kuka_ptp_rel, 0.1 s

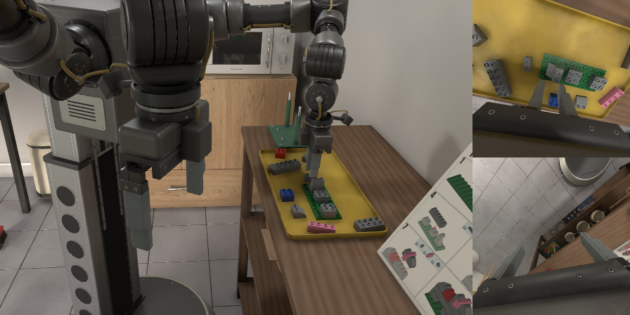R joints -20 133 22 110 -70 36 132, 429 -469 322, 0 0 -100, 0 100 0, 110. L joints 98 22 -111 109 -71 1 27, 479 158 75, 0 0 -100, 51 -86 0, 26. Torso joints 731. Base. Camera 646 -823 603, -32 83 -46, 92 38 4

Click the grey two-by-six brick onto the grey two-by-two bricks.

R: PTP_REL {A1 -0.03, A2 -0.06, A3 -0.07, A4 -0.07, A5 0.01, A6 -0.03, A7 -0.11}
L: PTP_REL {A1 0.34, A2 2.09, A3 -0.85, A4 3.98, A5 0.36, A6 -1.41, A7 4.50}
L: GRIP(40.5)
